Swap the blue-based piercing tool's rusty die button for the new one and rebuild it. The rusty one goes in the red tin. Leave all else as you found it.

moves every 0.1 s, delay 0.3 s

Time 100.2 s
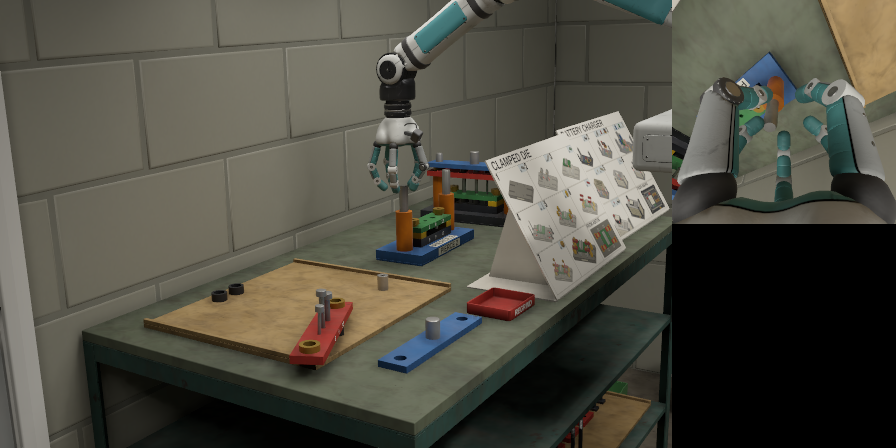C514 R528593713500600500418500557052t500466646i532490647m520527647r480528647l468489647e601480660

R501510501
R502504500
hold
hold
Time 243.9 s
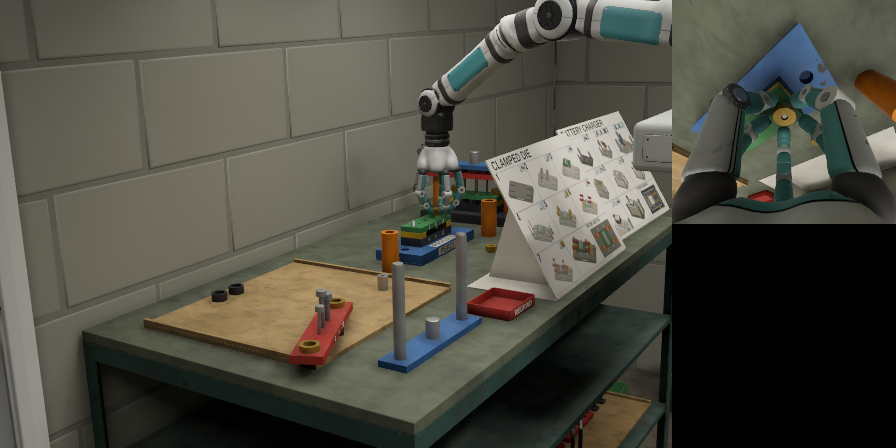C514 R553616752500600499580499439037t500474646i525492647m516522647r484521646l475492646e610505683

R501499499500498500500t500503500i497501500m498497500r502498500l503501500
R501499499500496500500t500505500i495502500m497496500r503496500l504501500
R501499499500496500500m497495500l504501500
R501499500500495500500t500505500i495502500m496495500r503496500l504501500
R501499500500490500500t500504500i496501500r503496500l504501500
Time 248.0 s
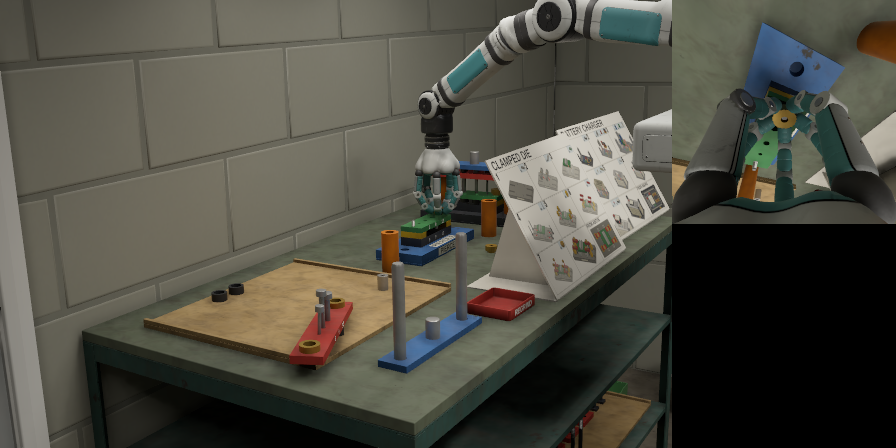C514 R553617752501600499545499411020t500482645i517494645m511515646r490515645l483494644e610505683

R501497500500506500500i501500500m500500499r500500499
R501497499501510500500m500500499r500500499l500500499
R501498499500516500500t500500499i500500499m500500499r500500499l500500499
R501499499500531500500t500498499i501500499m501501499r499500499l498500499
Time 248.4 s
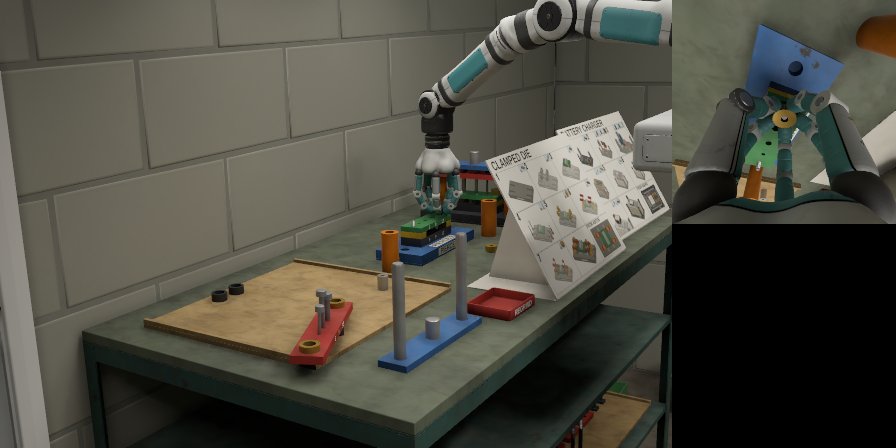C514 R553617752500600499540499408024t500480646i519494646m512517647r490516646l482494645e610505683

R502500499500546500500t500496500i503499499m502502499r498501499l496499500
R501500499500551500500t500497500
R501500499500551500500t500499500m501501500l499499500
R501499499500551500500t500499501i503499501m501502501r498502501l499499501
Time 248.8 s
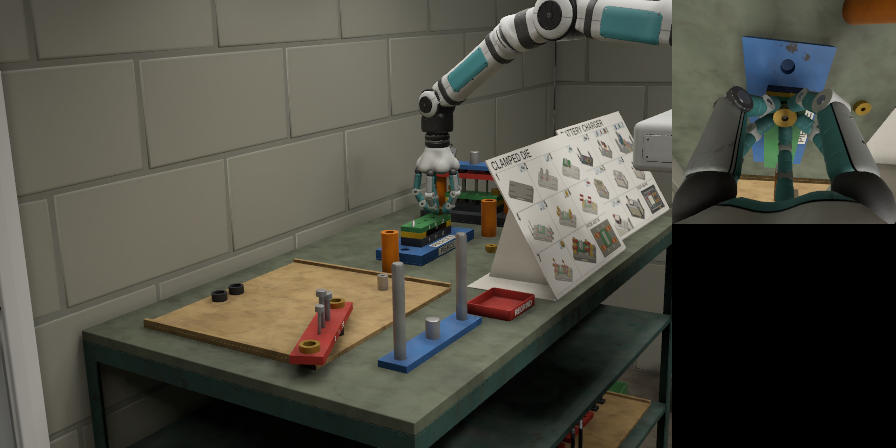C514 R553616752500600500504500400027t500479645i520493646m513518646r489518645l481494644e610505683

R501499499500551500500t500498501m501502501l498499501
R501499499500551500500r498502502l497499502
R501499499500551500500t500498501
R501499499500550500500i501500501r498501501
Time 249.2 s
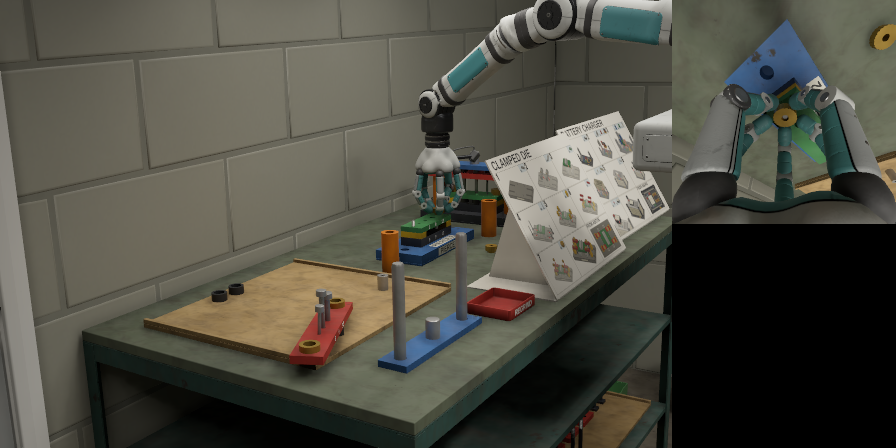C514 R553616752500600500433500426032t500476646i523492646m514520646r487519645l478493645e610504683

R502499499500550500500m501501500
R501499499500551501500l499500500
R501499499500551501500
R501499499500551500500
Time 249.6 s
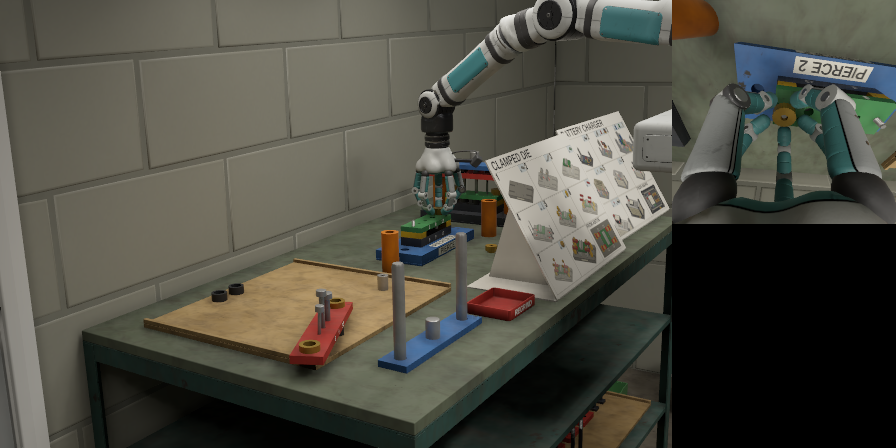C514 R553616752500600500400500492036t500474647i525492647m515521646r485521647l476492646e610504683

R501499500500551500500
R501499500500551500500
R501499499500552500500
R501498499500553500500
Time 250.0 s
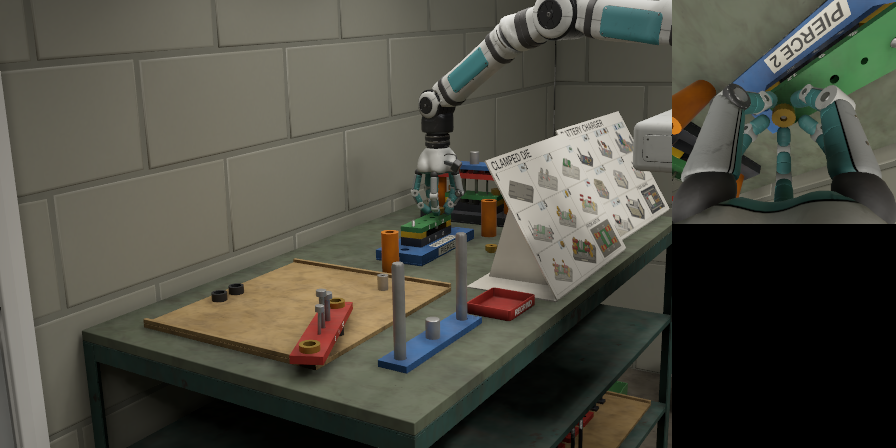C514 R553616752500600500423500564037t500474647i525492647m516522646r484521647l475492646e610504683

R501498499500553500500
R501499499500553500500
R501500499500553501500
R501499500500553501500
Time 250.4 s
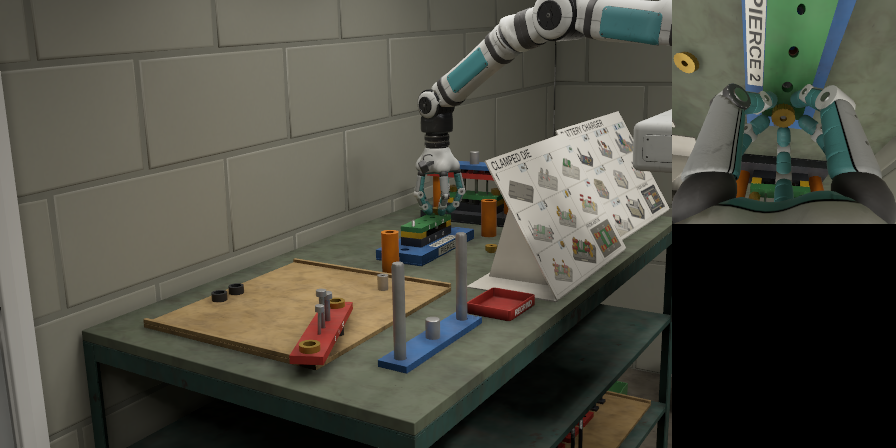C514 R553616752501600500491500600037t500474647i525492647m516522646r484521647l475492646e610505683

R501498500500554500500
R501499499500554500500
R501499499500553500500
R501498500500553500500
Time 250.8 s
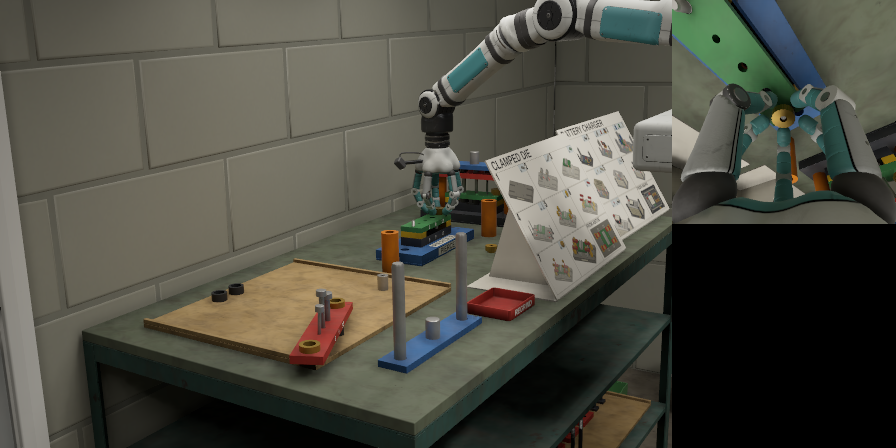C514 R553616752500600500566500575037t500474647i525492647m516522646r484521647l475492646e610505683

R501499500500553500500
R501499499500553500500
R501499499500553500500
R501498499500543500500
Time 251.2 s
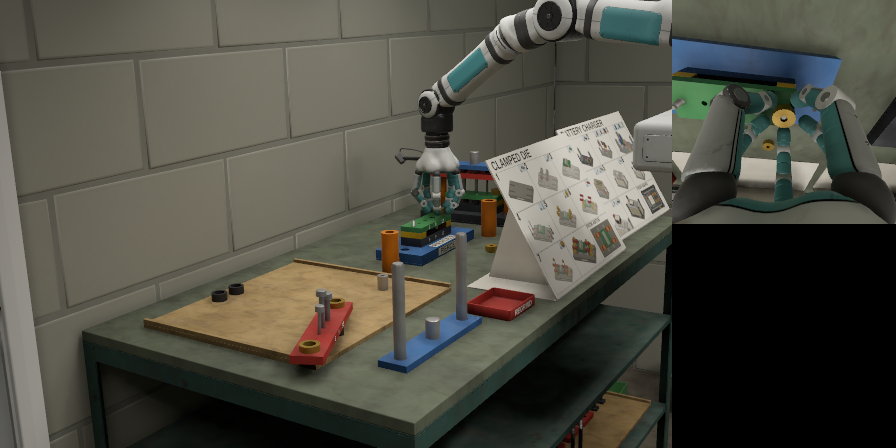C514 R553616752500600499600500505037t500474647i525492647m516522646r484521647l475492646e610505683

R501499499500523500500
hold
hold
hold
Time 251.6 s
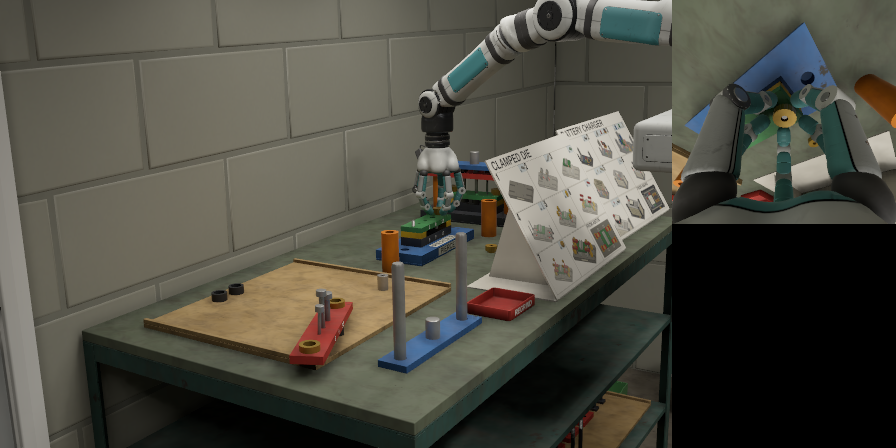C514 R553616752500600499581500441037t500474647i525492647m516522646r484521647l475492646e610505683

R501499500501498500500t500503500i496501500m499498501r502497500l502501501
R501499500501496500500t500505500i495502500m498497501r503496500l504501501
R501499499500495500500t500505500i495502500m497496500r503496500l505502500
R501499499500494500500t500505500i495502500m496495500r503496500l506502500
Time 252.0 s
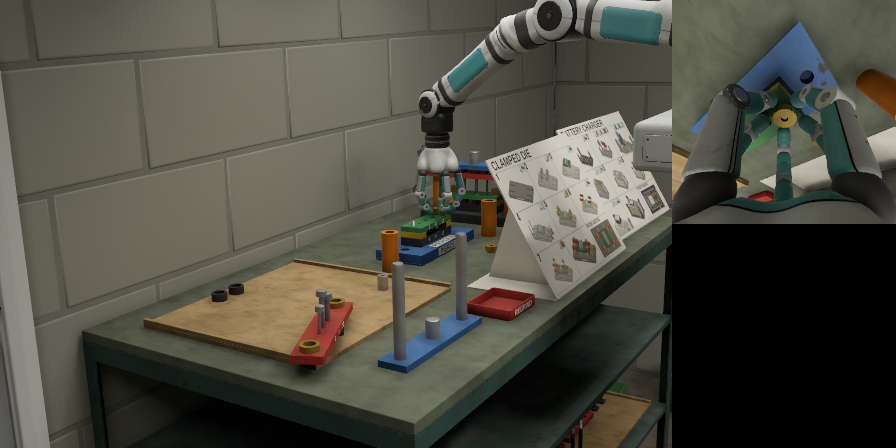C514 R553616752500600499579500439037t500474647i525492647m516522646r484521647l475492646e610505683

R501499499500490500500t500502499i498501499m498497499r502498499l503501499
R501498499500484500500t500505497i492503496m495493496r505493496l508503496
R501499499500469500500t500510494i484505491m491487491r510487491l515505491
R501498500500454500500t500514492i480506487m489483488r513483487l519506488
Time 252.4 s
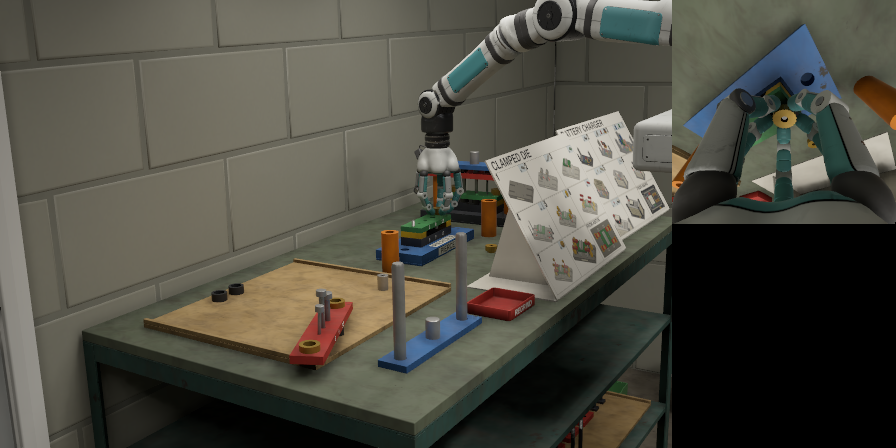C514 R553616752500600500584500446026t500480647i519494647m513517647r487517647l480494647e610505683

R501498500500448500500t500514492i479506487m489483488r514483487l519506488
R501498500500447500500t500516491i478507485m488481486r515481485l521507486
R501497499500447500500t500518489i476508483m487479484r516479483l524508483
R501497500500447500500i475508483m486479484r517478483
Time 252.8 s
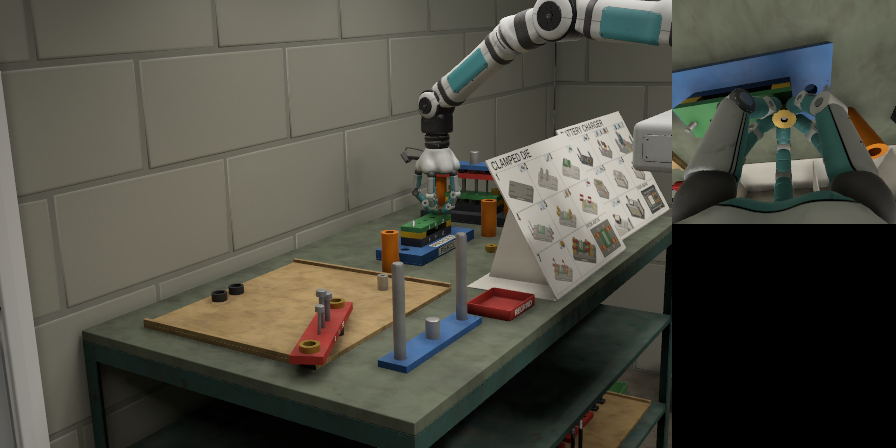C514 R553617752501600500600499497022t500481645i517494645m510516645r488515646l483494645e610505683

R501497500500446500500
R501497500500446501500m487479484
R501497500500447501500
R501497500500447500500
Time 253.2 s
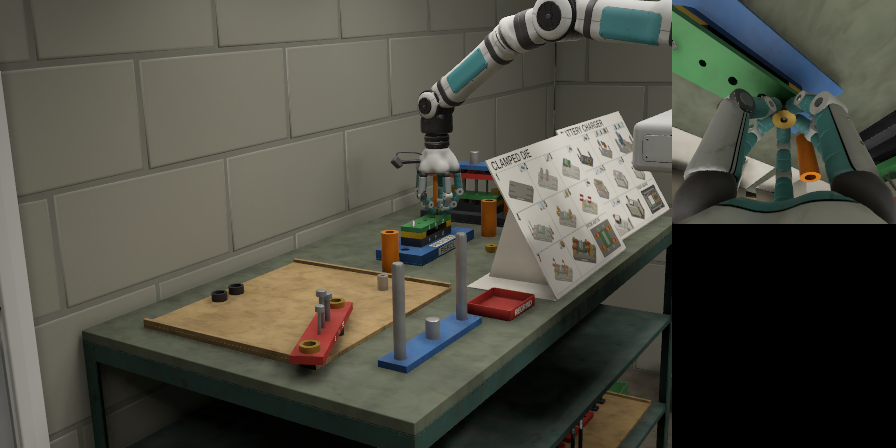C514 R553617752501600500572499570021t500482645i517494645m510515645r488515645l483494645e610505683

R501497500500446500500
R501497500500446500500
R501497500500448500500r515478482l524509483
R501497500500449500500
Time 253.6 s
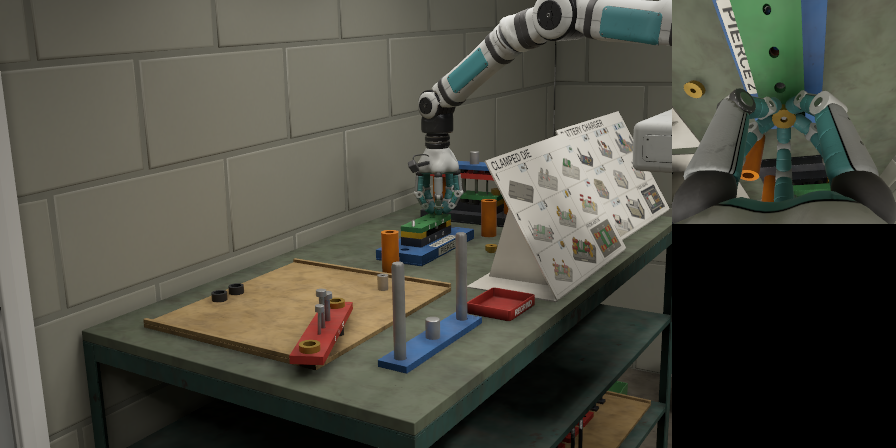C514 R553617752500600500499500600021t500481645i517494645m510515645r489515646l483494645e610504683

R501497500500449500500
R500497500500449500500
R500497500500449501500
R501497500500449501500m488479484r515478483
